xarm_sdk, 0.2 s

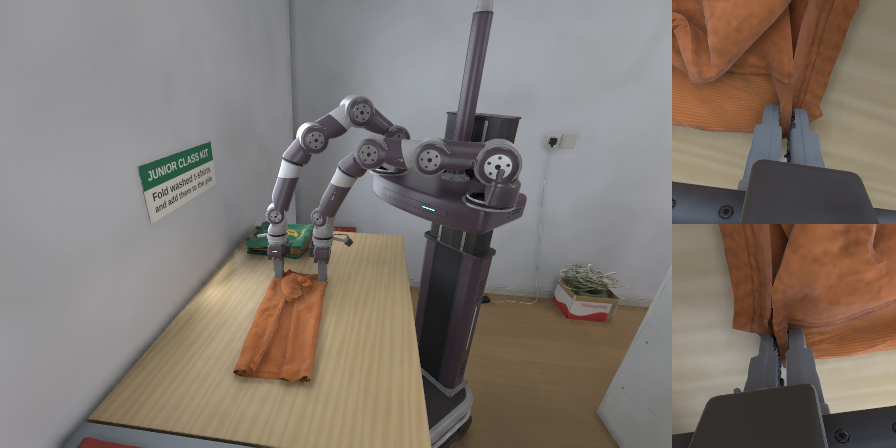R 446 -302 16, 4 6 -100, 64 76 8, 9. L 330 -199 16, 5 6 -100, -65 -76 -7, 10. Base. Camera 865 609 647, -54 -74 -40, -81 58 2
right.set_servo_cartesian([446.3, -302.2, 15.5, 175.6, -0.5, 140.0])
right.set_gripper_position(85)
left.set_servo_cartesian([330.0, -198.8, 15.9, -175.8, 0.2, -40.5])
left.set_gripper_position(88)
base.move(0.0, 0.0, 0.0)

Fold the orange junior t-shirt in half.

right.set_servo_cartesian([447.4, -300.0, 13.2, 175.6, -0.6, 140.0])
right.set_gripper_position(43)
left.set_servo_cartesian([331.6, -195.9, 13.6, -175.6, 0.7, -40.5])
left.set_gripper_position(46)
base.move(0.2, 0.1, 0.0)
